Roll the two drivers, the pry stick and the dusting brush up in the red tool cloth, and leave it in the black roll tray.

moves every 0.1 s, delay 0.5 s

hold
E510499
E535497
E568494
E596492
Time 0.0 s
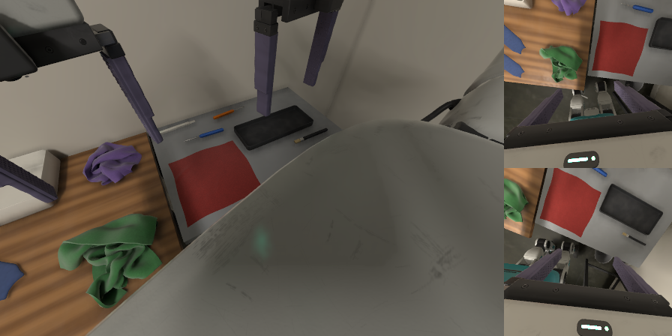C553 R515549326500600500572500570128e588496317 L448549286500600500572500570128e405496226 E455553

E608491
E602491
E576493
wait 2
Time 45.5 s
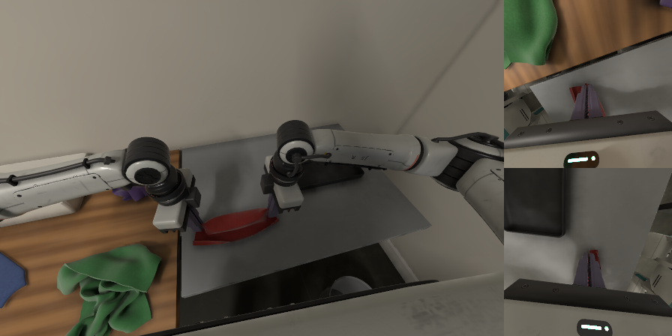C550 R512621306493600499520500402003e591559297 L461621296507600500496500600003e386554268 E491550

hold
hold
hold
hold
hold
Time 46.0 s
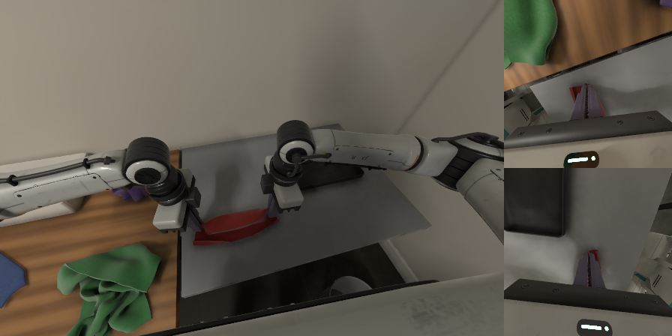C550 R512621306493600499520500402003e591559297 L461621296507600500496500600003e386554268 E491550

hold
hold
hold
hold
hold
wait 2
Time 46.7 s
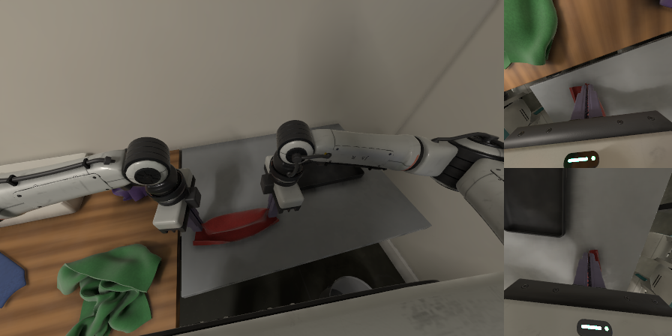C550 R512621306493600499520500402003e591559297 L461621296507600500496500600003e386554268 E491550

hold
hold
hold
hold
hold
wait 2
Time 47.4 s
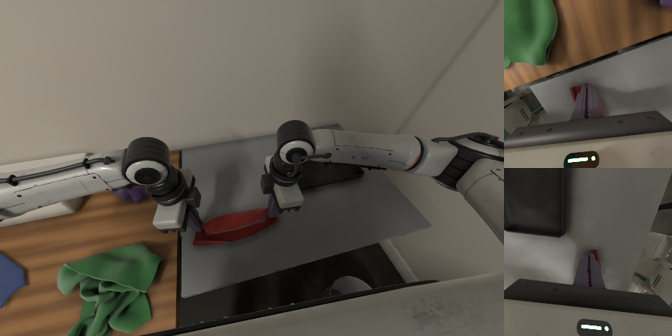C550 R512621306493600499520500402003e591559297 L461621296507600500496500600003e386554268 E491550

hold
hold
hold
hold
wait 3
R500482500 L501483500500499498500
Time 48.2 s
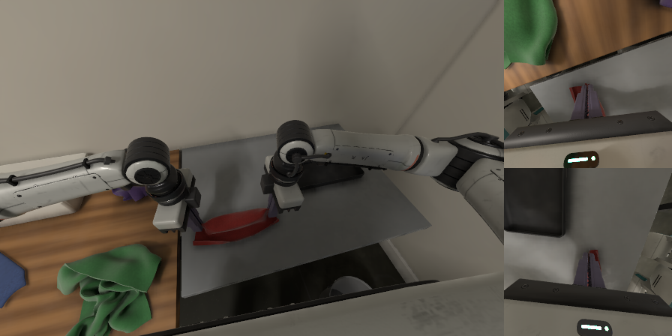C550 R512621306493600499520500402003e591559297 L461621296507600500496500600003e386554268 E491550

R501466501 L502466501501498496500
R507465505502501500500 L507465506502498495500e495482501
R514473511503501500500 L514473512503498495500e502487506
R524485520505500501500 L525484521505499495500
R532494528507500501500 L534494528508499496500
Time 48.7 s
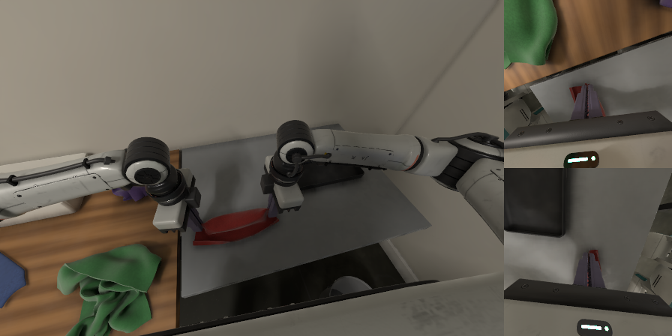C550 R512621305493600498520500402003e591559297 L461621296507600500496501600003e386554268 E491550

R536499532508501502500 L538499532509498496500
R538501532508501502500 L539500533509499495500
R538501532509501501500 L539501534510499495500
R538500533509501501500 L540501534510499496500e527503516
R538500533509500501500 L540500534510499496500e529502515
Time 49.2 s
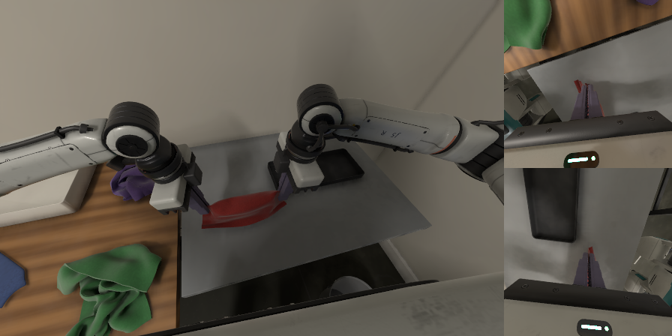C550 R520606312492600505519507402003e597551297 L469606303517598507493494600003e387548271 E491550

R538500533509500502500 L539500535510500496500e529503513
R538500532509501502500 L539500534510500496500e529505511
R538500533509501501500 L539500534511500496500
R538500533509501501500 L539500534511500496500e534517506
R538500532509501502500 L539500534510500496500e537528501
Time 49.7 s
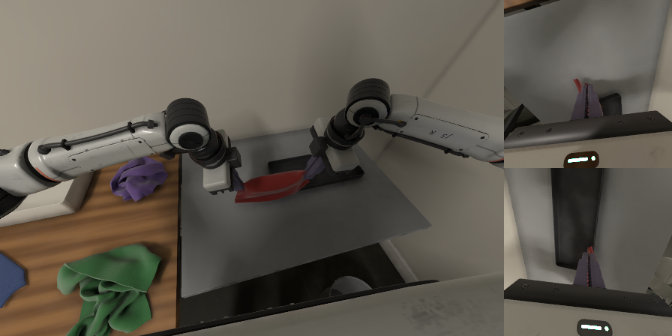C550 R541606330489597521517522404003e613548283 L491606321524594524489478597003e402551281 E491550

R539500532509501502500 L539500535510500496500e540531497
R536500530509501501500 L536500532510500496500e539528494
R522500518 L522500519507500498500e524518495
R506500506502500500500 L507500507
R499499501501500500500
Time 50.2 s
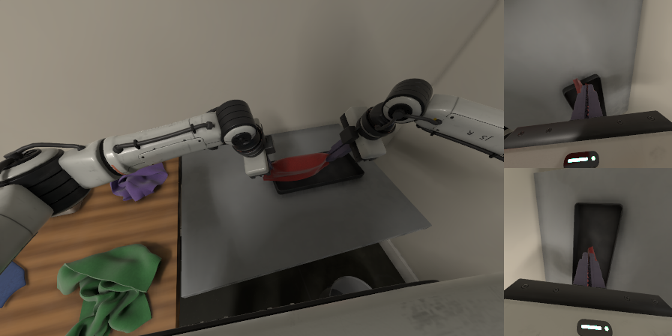C550 R562607348487592536515538409003e623545271 L513606340530587540487462592003e420555287 E491550

hold
R500500499
hold
hold
hold
